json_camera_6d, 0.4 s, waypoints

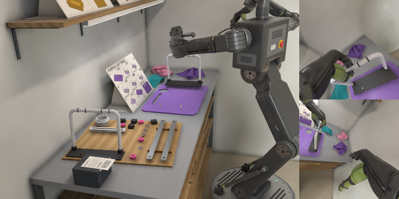R 600 -484 2074, 5 93 36, -70 -23 68, 96, tips 15 -12 123, 21 106 124, 4 106 125, -13 107 122, -28 104 102. L 232 -308 2121, 9 87 49, -28 49 -82, 11, tips 15 -33 124, 24 -58 125, 7 -59 125, -10 -43 56, -22 -42 51. Base. Camera 742, -5 -93 -36
{"right": {"position": [0.600, -0.484, 2.074], "rotation": [-0.712, 0.286, -0.641, -0.700, -0.227, 0.676], "gripper": 0.096, "thumb": [0.015, -0.012, 0.123], "index": [0.021, 0.106, 0.124], "middle": [0.004, 0.106, 0.125], "ring": [-0.013, 0.107, 0.122], "little": [-0.028, 0.104, 0.102]}, "left": {"position": [0.232, -0.308, 2.121], "rotation": [0.956, 0.060, -0.287, -0.278, 0.492, -0.825], "gripper": 0.011, "thumb": [0.015, -0.033, 0.124], "index": [0.024, -0.058, 0.125], "middle": [0.007, -0.059, 0.125], "ring": [-0.010, -0.043, 0.056], "little": [-0.022, -0.042, 0.051]}, "base": [0.000, 0.000, 0.000]}

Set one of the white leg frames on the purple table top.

{"right": {"position": [0.600, -0.484, 2.074], "rotation": [-0.712, 0.287, -0.641, -0.701, -0.229, 0.676], "gripper": 0.096, "thumb": [0.015, -0.012, 0.123], "index": [0.021, 0.106, 0.124], "middle": [0.004, 0.106, 0.125], "ring": [-0.013, 0.107, 0.122], "little": [-0.028, 0.104, 0.102]}, "left": {"position": [0.233, -0.303, 2.122], "rotation": [0.956, 0.060, -0.287, -0.279, 0.492, -0.825], "gripper": 0.000, "thumb": [0.018, -0.055, 0.116], "index": [0.022, -0.048, 0.121], "middle": [0.006, -0.050, 0.121], "ring": [-0.010, -0.043, 0.056], "little": [-0.021, -0.041, 0.052]}, "base": [0.000, 0.000, 0.000]}
